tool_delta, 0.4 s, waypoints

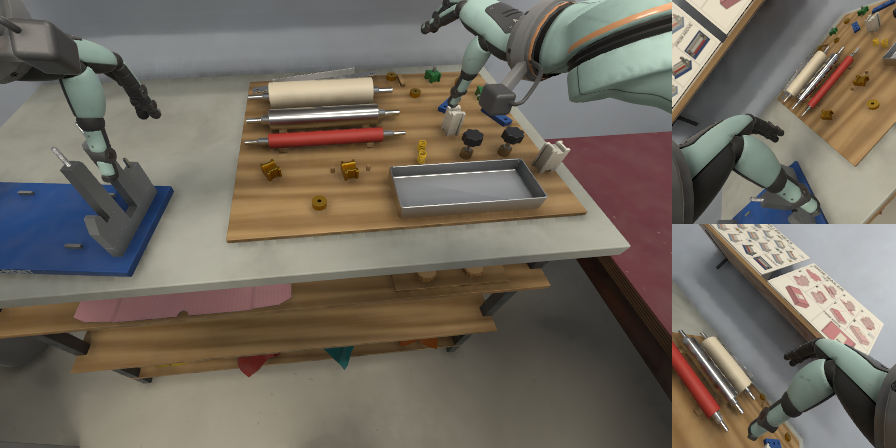R 135 185 404, -23 81 54, -30 -59 75, 81, tips 13 -10 103, 18 89 104, 3 90 105. L -208 191 260, 0 100 0, 0 0 -100, 81, tips 13 10 103, 18 -89 104, 3 -89 105. Base. Head 0 34. Camera 393, 0 79 61, 100 0 0

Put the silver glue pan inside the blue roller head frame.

R503500497500500500500t500500500i500500500m500500500 L498502499500500500500 B486556403
